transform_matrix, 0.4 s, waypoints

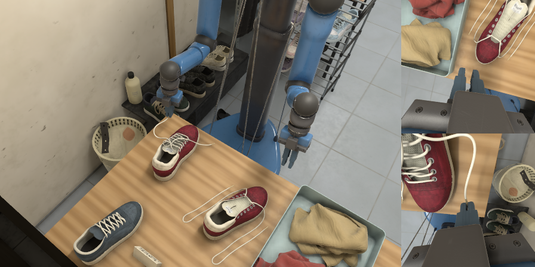R 447 -175 910, 11 1 -99, 24 -97 2, 2. L 474 351 1031, 37 12 -92, 2 -99 -12, 13. Base. Camera 1162 424 2039, -50 -31 -81, -55 84 2
right matrix: 0.964 0.242 0.108 0.447 0.242 -0.970 0.009 -0.175 0.107 0.018 -0.994 0.910; gripper: 0.002
left matrix: 0.928 0.022 0.371 0.474 -0.026 -0.992 0.123 0.351 0.371 -0.124 -0.920 1.031; gripper: 0.013
base: 0.000 0.000 0.000

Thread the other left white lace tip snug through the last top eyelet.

right matrix: 0.995 0.098 0.003 0.443 0.098 -0.995 0.003 -0.173 0.004 -0.003 -1.000 0.838; gripper: 0.000
left matrix: 0.928 0.021 0.371 0.474 -0.026 -0.992 0.123 0.349 0.370 -0.124 -0.921 1.031
